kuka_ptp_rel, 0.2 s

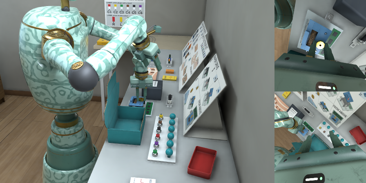R joints 86 66 -59 126 -117 95 -14, 442 -220 319, 37 37 -85, 71 -71 0, 60. L joints 73 11 -88 94 -147 108 143, 405 -13 61, 0 0 -100, 100 7 0, 25. Torso joints 366. Base. Camera 352 -1306 721, 2 90 -43, 100 -2 0

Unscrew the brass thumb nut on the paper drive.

R: PTP_REL {A1 -0.02, A2 0.05, A3 0.02, A4 0.02, A5 0.04, A6 -0.03, A7 -0.02}
L: PTP_REL {A1 -2.88, A2 -0.30, A3 3.43, A4 -0.11, A5 -4.73, A6 4.06, A7 18.25}
L: GRIP(0.2)
